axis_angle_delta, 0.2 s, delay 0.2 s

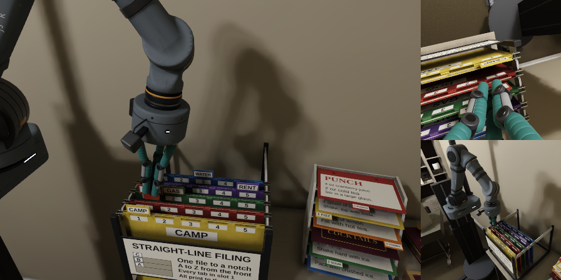R 412 119 306, -22 0 -98, -85 -50 19, 7. Camera 611 -329 674, -14 87 -47, 99 15 -2

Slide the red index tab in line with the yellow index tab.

position: -1.8 0.1 -0.8; rotation: -0.06 1.00 -0.01 0.4; gripper: 0.0
